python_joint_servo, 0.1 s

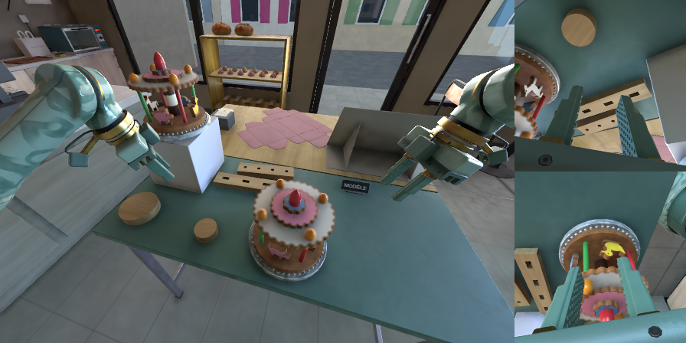R joints 98 70 -75 109 146 -110 -15, 442 -294 249, -2 35 -94, -100 -5 0, 35. L joints 75 48 -45 108 127 -124 38, 507 223 243, 18 -29 -94, 85 53 0, 35. Torso joints 293. Base. Head 0 41. Camera 168 0 537, 75 0 -66, 0 -100 0
right.servo_j([1.709, 1.215, -1.313, 1.903, 2.550, -1.921, -0.266])
right.gripper.move(0.035)
left.servo_j([1.303, 0.845, -0.777, 1.889, 2.224, -2.168, 0.658])
left.gripper.move(0.035)
torso.move(0.293)
base.move(0.000, 0.000, 0.000)
head.move(-0.002, 0.719)

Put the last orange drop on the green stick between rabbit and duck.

finish()
